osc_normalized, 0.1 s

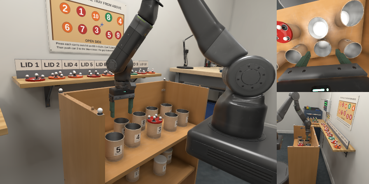R 500 115 124, 0 0 -100, 14 99 0, 86. Base. Camera -37 589 390, 66 -72 -22, -73 -68 4

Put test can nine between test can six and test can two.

[0.000, 0.001, -0.063, -0.001, 0.002, 0.013, -0.56, 0.000, 0.000, 0.000]
